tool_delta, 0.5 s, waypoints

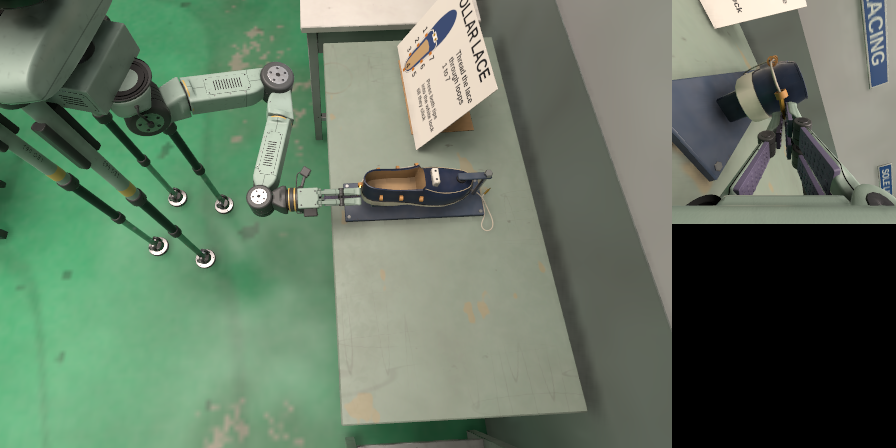R 50 916 429, 100 0 5, 2 -93 -37, 3. Base. Camera 1024, 0 93 36, 100 0 0

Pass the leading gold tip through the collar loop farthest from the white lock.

R490485500499500546498 B499500500
